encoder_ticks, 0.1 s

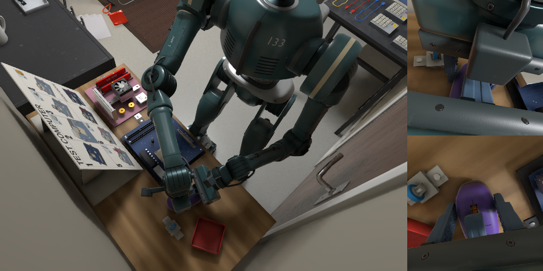R joints 67 -9 -73 48 -120 89 84, 524 68 28, 0 0 -100, -51 -86 0, 55. L joints 5 9 -19 111 20 -50 -9, 519 72 55, 77 -45 -46, -50 -86 1, 0. Torso joints 387. Base. Camera 698 205 891, -43 -22 -88, -61 79 10
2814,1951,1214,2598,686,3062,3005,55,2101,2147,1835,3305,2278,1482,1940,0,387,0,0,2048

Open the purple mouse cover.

2814,1950,1214,2596,686,3062,3004,45,2096,2150,1835,3300,2279,1492,1938,0,387,0,0,2048
